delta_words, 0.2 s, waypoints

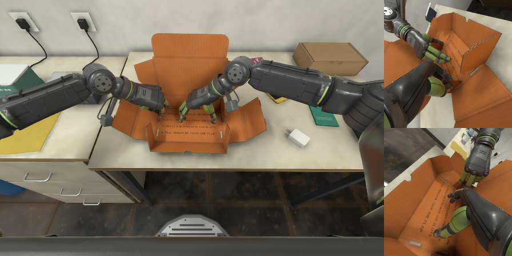R 20 478 373, 1 100 1, -100 1 8, 94, tips 20 -8 123, 24 106 124, 6 96 129, -10 40 66, -22 39 60. L -123 469 401, 3 93 37, -100 2 4, 0, tips 14 -42 124, 23 -54 126, 2 -53 124, -10 -43 56, -22 -42 51. Base. Head 0 55. Camera 517, 0 82 57, 100 0 0

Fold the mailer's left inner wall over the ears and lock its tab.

R right 3 up 47 near 1 tipaway 1 open 2t495496500i500500500m500508497r500500500l500500500 L left 2 down 6 away 1 tipnear 1 open 1t509465480i495523488m503513493r500501500l501500500 E499499
